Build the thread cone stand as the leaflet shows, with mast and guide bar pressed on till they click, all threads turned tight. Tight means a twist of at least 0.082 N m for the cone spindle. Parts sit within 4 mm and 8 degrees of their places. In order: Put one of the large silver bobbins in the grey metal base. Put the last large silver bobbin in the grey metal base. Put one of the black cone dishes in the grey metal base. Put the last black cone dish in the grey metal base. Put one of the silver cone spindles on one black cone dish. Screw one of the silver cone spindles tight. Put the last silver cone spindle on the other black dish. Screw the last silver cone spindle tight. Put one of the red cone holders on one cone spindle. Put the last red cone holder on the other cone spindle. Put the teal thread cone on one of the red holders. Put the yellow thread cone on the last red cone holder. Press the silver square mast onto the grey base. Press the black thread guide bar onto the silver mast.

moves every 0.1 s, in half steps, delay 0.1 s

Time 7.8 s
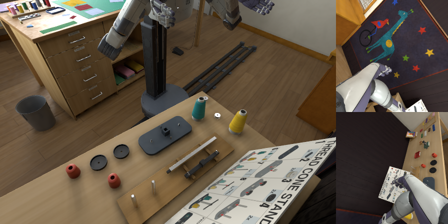C547 R510551407586502449450525417096t515488623i521606624m504606625r487607622l472604602e434611454 L606568485496502400403478504096t515512623i521394624m504394625r487393622l472396602e613623580

hold
B500497500
B500488500
B500476500
B500464500
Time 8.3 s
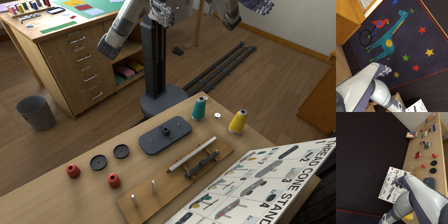C547 R509550405586502449450525417096t515488623i521606624m504606625r487607622l472604602e433611453 L605568484496502400403478504096t515512623i521394624m504394625r487393622l472396602e612623579

B500454500
B500445500
B500439500
B500435499
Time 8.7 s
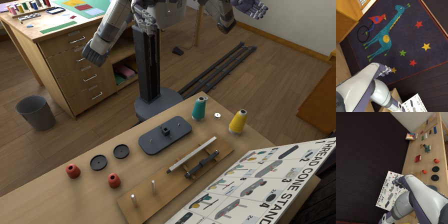C547 R495550389586502449450525417096t515488623i521606624m504606625r487607622l472604602e421611439 L591568468496502400403478504096t515512623i521394624m504394625r487393622l472396602e600623565

B500432499
B500433500
B500435500
B501441500
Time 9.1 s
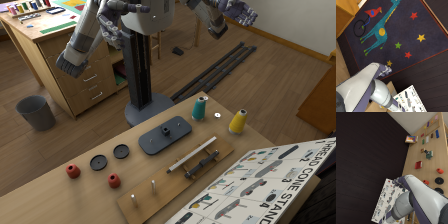C547 R475551367586502449450525417096t515488623i521606624m504606625r487607622l472604602e402611418 L572568446496502400403478504096t515512623i521394624m504394625r487393622l472396602e581623544

B501447500
B500455500
B499465500
B500477500
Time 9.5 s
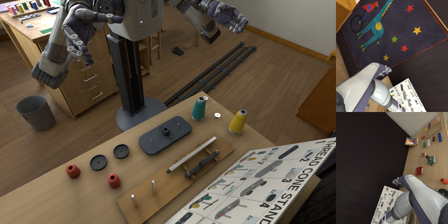C547 R460551349586502449450526417096t515488623i521606624m504606625r487607622l472604602e385611398 L557568428496503400403478504096t515512623i521394624m504394625r487393622l472396602e564623524

B501489500
hold
hold
hold
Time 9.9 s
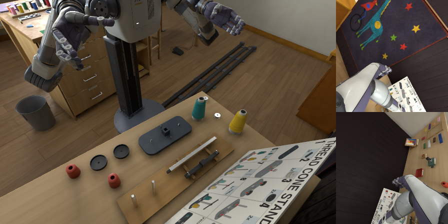C547 R459551347586502449450525417096t515488623i521606624m504606625r487607622l472604602e383611395 L556569426496502400403478504096t515512623i521394624m504394625r487393622l472396602e562623521

hold
hold
hold
hold
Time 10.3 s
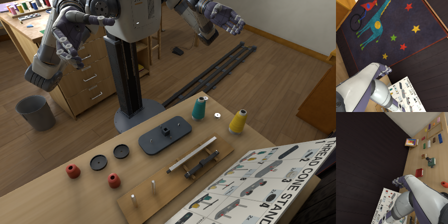C547 R459551348586502449450525417096t515488623i521606624m504606625r487607622l472604602e384611396 L556568426496502400403478504096t515512623i521394624m504394625r487393622l472396602e562623521

hold
hold
hold
hold
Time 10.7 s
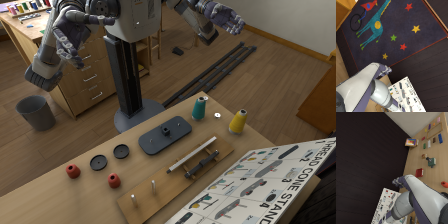C547 R459551348586502449450525417096t515488623i521606624m504606625r487607622l472604602e383611396 L556568426496502400403478504096t515512623i521394624m504394625r487393622l472396602e562623521

Rm500497500
Ri498500500m500480498r500487501l500497502
Ri496500500m501453483r500460494l502476507
Ri495500500m502445459r502440468l506444494
Rm502463455r503451451l507440465
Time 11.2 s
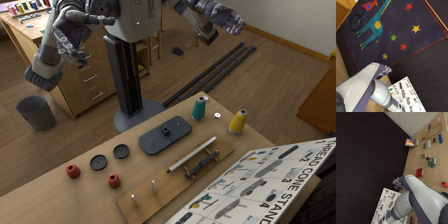C547 R459551348586502449450525417090t515488623i519606624m504581621r487588622l472596606e383611396 L556568426496502400403478504096t515512623i521394624m504394625r487393622l472396602e562623521

Ri498500500m501486469r503478455l504464454
Rl501493468
Rl500501487
Rt500502501i500498501m500500499r500500497l501501495
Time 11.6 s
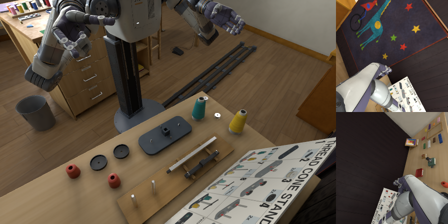C547 R459551348586502449450525417071t515488623i515605624m506543576r490540569l478538565e383611396 L556568426496502400403478504096t515512623i521394624m504394625r487393622l472396602e562623521

R509504490t500512501i500489501
R520508476i500488501
R538512454t500513501i500487500
R555518435i500488500e503472480
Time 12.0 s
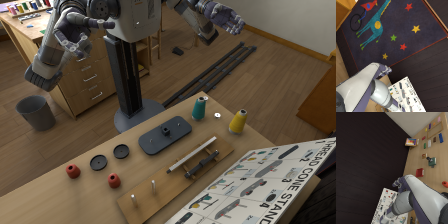C547 R462551345586502449450525417054t515499626i515593625m506543575r490540566l479539560e384610394 L556568426496502400403478504096t515512623i521394624m504394625r487393622l472396602e562623521

R570522425t500506499i500488500e507460473
R577524422497498503500t500509499i500494500
R590520436494494509500t500500499
R601518457488490516500t501513499i501485498m500500498r500500499l500500498
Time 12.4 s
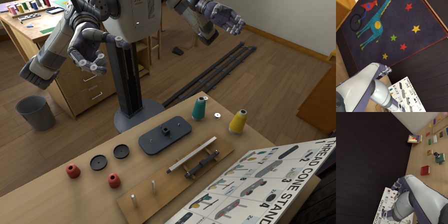C547 R474555332586503449450525417040t515507625i515581625m506543575r490540566l479539560e386604390 L556568426496502400403478504096t515512623i521394624m504394625r487393622l472396602e562623521

R607510485483486520500t500504500i500499500m500500499r499500500l500500499
R604504511479482526500i500499500
R601498527477480527500t499499500i499507501m500500501r500500501l500500501
R595496534476480529500
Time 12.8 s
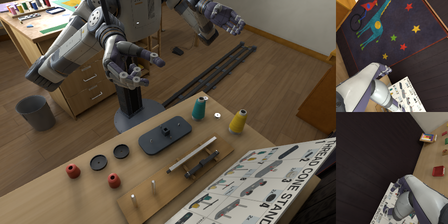C547 R494558327589510456456509411031t515514624i516577625m506543574r490540566l479539559e397601383 L556568426496502400403478504096t515512623i521394624m504394625r487393622l472396602e562623521

R594498537479480528500e562494480
R594498537479480528500
R594498537479480528500
R594496537476480529500
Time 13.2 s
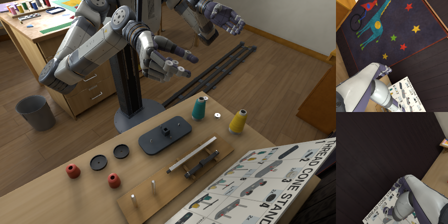C547 R513558334592522466469487406033t515514624i515580626m506543574r490540566l479539560e410600379 L556568426496502400403478504096t515512623i521394624m504394625r487393622l472396602e562624521

R594496537476480529500
R594496536477480527500e566478490
R594496536479480528500
R592498537479480528500
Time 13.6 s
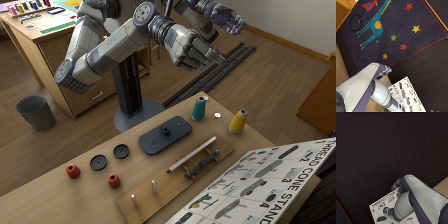C547 R532558342590535474486468406033t515514624i515580626m506543574r490540566l479539560e425598377 L556568426496502400403478504096t515512623i521394624m504394625r487393622l472396602e562624521

R584502537479480528500
R578510536477480527500
R564518534477482527500
R552528533479480528500e523476497
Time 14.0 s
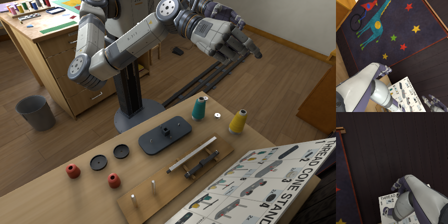C547 R550559349585549480507453412033t515514624i515580626m506543574r490540566l479539560e437593376 L556568426496502400403478504096t515512623i521394624m504394625r487393622l472396602e562624521

R536538529479480528500
R524548529479480528500
R512556528479482528500
R505562528478480530500
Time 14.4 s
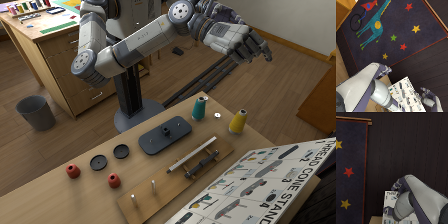C547 R558567356576562482528443423033t515514624i515580626m506543574r490540566l479539560e440590376 L556568426496502400403478504096t515512623i521394624m504394625r487393622l472396602e562624521

R502566527476480529500
R500566527479480528500
R499568529479480528500
R499566529479480528500e488494497
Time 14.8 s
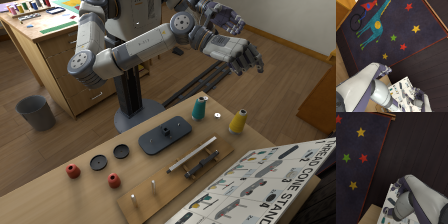C547 R558580361565574481550440437033t515514624i515580626m506543574r490540566l479539560e437590375 L556568426496502400403478504096t515512623i521394624m504394625r487393622l472396602e562624521

R501566529477480527500e492494498
R501566529479482528500e499490498
R501568529478482530500e502494499
R502568527478480530500
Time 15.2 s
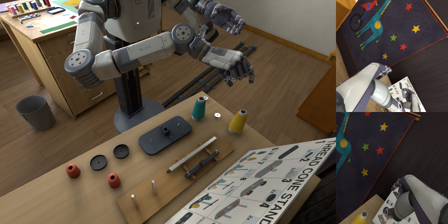C547 R558594367552582477569443454033t515514624i515580626m506543574r490540566l479539560e436589375 L556568426496502400403478504096t515512623i521394624m504394625r487393622l472396602e562623521

R501566529478480530500
R501568529479480528500
R501566529479480528500
R501570529479480528500
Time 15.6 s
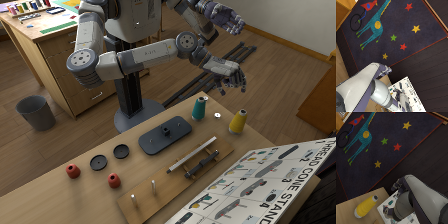C547 R557608373539587470584453473033t515514624i515580626m506543574r490540566l479539560e438589375 L556568426496502400403478504096t515512623i521394624m504394625r487393622l472396602e562624521

R501568529477482527500
R501568529477482527500
R501568529478480530500e528496505
R501568529478480530500e530494505
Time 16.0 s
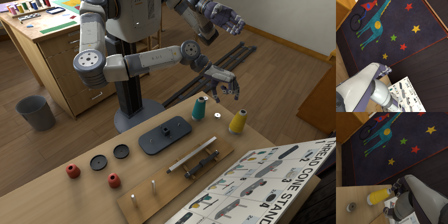C547 R557622378526588460594468491033t515514624i515580626m506543574r490540566l479539560e442590376 L556568426496502400403478504096t515512623i521394624m504394625r487393622l472396602e562624521

R501568529479482528500
R501566529479482526500
R500558527482484524500
R501548521485486519500
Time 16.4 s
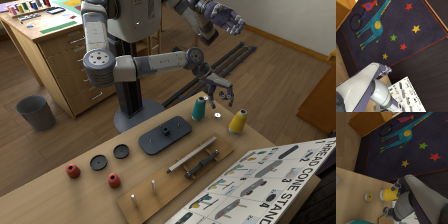C547 R557635383515585450599487507033t515514624i515580626m506543574r490540566l479539560e448590378 L556568426496502400403478504096t515512623i521394624m504394625r487393622l472396602e562624521

R501532513490492514500
R500524510494494509500
R499510506497496505500
hold
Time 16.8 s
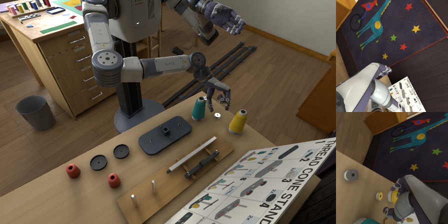C547 R557643387509582444599499515033t515514624i515580626m506543574r490540566l479539560e452592379 L556568426496502400403478504096t515512623i521394624m504394625r487393622l472396602e562624521

R500500500
hold
hold
R502512500t500506500i500495500
R502524500
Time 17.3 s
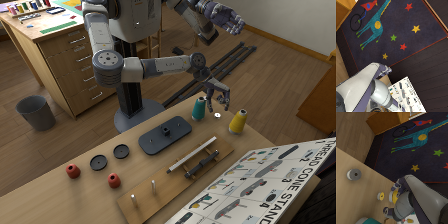C547 R556644387509582443599500516033t515514624i515580626m506543574r490540566l479539560e452592379 L556568426496502400403478504096t515512623i521394624m504394625r487393622l472396602e562624521

R502534500i500495500
R502532500t500504500i500494500
R500528500t500503500i500494500e503510505
R500520500t500503500i500494500e501506502
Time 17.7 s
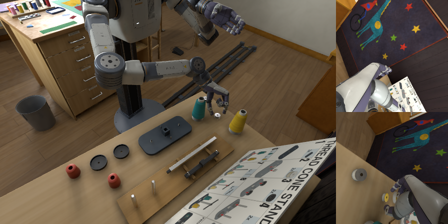C547 R557649387509582444599500516024t515520624i515574626m506543574r490540566l479539560e453595380 L556568426496502400403478504096t515512623i521394624m504394625r487393622l472396602e562624521

R500512500t500503500i500494500e501504502
R500506500500502500500t500503500i500494500e501504502
Rt500504500i500494499
R500502500t500504500i500493499
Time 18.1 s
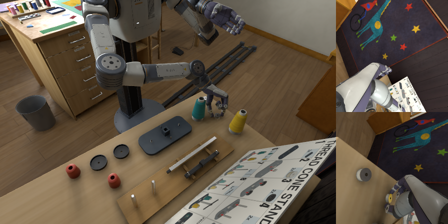C547 R557652387509582443599500516017t515523624i515567626m506543574r490540566l479539560e453596381 L556568426496502400403478504096t515512623i521394624m504394625r487393622l472396602e562623521

Rt500504500i500494500
Rt500504500
Rt501504499i501497499r500500499
Rt501511497i502490496m500500497r500500497l500500498
